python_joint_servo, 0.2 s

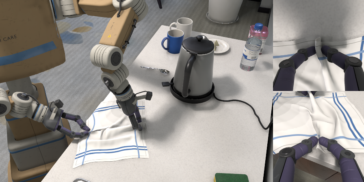R joints 89 -12 -130 86 5 -29 -161, 390 201 923, 37 79 -50, 90 -43 0, 0, tips 0 -9 147, 0 7 148. L joints 110 35 -127 96 -73 -2 -54, 438 389 927, 12 29 -95, 93 -37 1, 6, tips 0 13 146, 0 -10 147. Torso joints 521. Camera 1088 138 1690, -71 26 -65, 36 93 -2
right.servo_j([1.552, -0.214, -2.267, 1.499, 0.082, -0.509, -2.802])
right.gripper.move(0.000)
right.move_thumb(0.000, -0.009, 0.147)
right.move_index(0.000, 0.007, 0.148)
left.servo_j([1.927, 0.608, -2.224, 1.676, -1.275, -0.033, -0.938])
left.gripper.move(0.006)
left.move_thumb(0.000, 0.013, 0.146)
left.move_index(0.000, -0.010, 0.147)
torso.move(0.521)

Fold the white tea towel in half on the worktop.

right.servo_j([1.550, -0.216, -2.269, 1.494, 0.075, -0.508, -2.801])
right.move_thumb(0.000, 0.019, 0.132)
right.move_index(0.000, -0.030, 0.123)
left.servo_j([1.921, 0.611, -2.229, 1.679, -1.276, -0.031, -0.940])
left.gripper.move(0.000)
left.move_thumb(0.000, 0.008, 0.146)
left.move_index(0.000, -0.005, 0.147)
